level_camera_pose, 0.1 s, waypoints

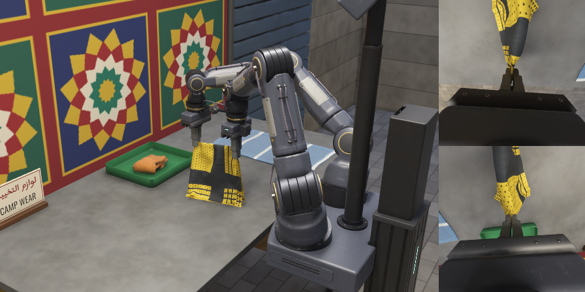R -76 735 1767, 0 100 0, -60 0 -80, 3. L 60 735 1665, 0 100 0, 59 0 80, 4. Base. Camera 1714, 0 39 92, 100 -1 0
R481684692500600500440500420003 L515684666500600500559500580004 B500500500

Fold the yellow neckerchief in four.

R482678700500600500419500442000 L506678666500600500581500559002 B501500501
